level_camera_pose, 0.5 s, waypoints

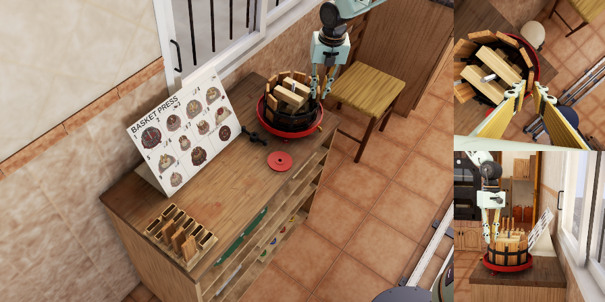R 346 1018 1105, 0 100 0, 100 0 -8, 21. Camera 2051, -1 78 63, 100 1 0
R586754526500600500600500492021

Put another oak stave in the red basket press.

R586748526500600500600500492017
